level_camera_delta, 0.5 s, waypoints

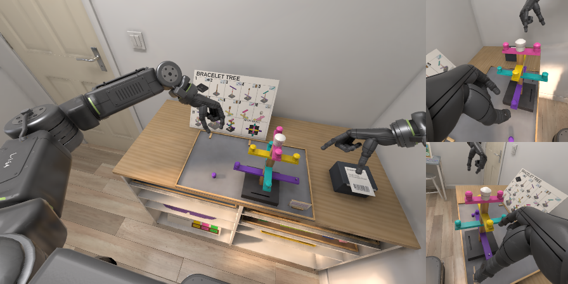R 343 375 284, -41 87 -28, -57 0 82, 59, tips 13 -10 103, 13 87 104, 5 37 63, -8 34 55, -18 33 50. L 5 376 404, 21 87 -45, -91 0 -43, 18, tips 13 -18 105, 13 -61 105, 5 -37 62, -8 -34 55, -18 -33 50. Base. Camera 673, 0 74 67, 100 0 0

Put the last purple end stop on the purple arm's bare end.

R434522461505510467472t500517501i500473501m500499500l500500500 L500500500500500500501i500500500m500500500r500500500l500500500 B500500500
